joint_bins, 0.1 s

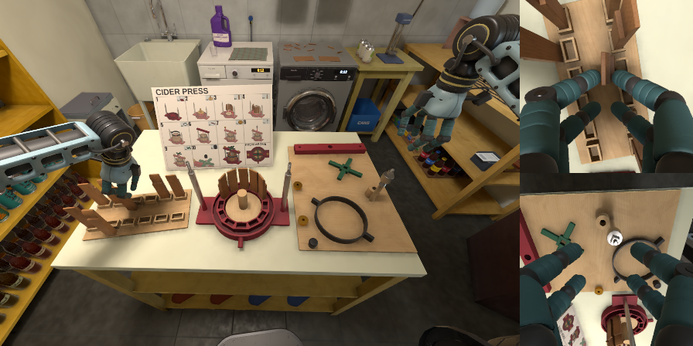R joints 89 65 -68 76 -95 110 19, 499 -449 1104, -1 1 -100, -99 15 1, 45, tips 19 -30 131, 19 30 131, -19 30 131, -19 -30 131. L joints 99 50 -111 90 -102 87 31, 533 344 963, 6 35 -93, 98 -18 0, 10, tips 19 13 131, 19 -13 131, -19 -13 131, -19 13 131. Torso joints 727. Base. Head -6 48. Camera 133 -9 1426, 67 -7 -74, -11 -99 0

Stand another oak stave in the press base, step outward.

128 128 128 128 128 128 128 102 128 128 128 128 128 128 128 128 128 128 128 128 128 128 128 129 128 128 129 0 128 127 128 128 129 128 128 129 128 128 127 128 128 128 128 128 128 128
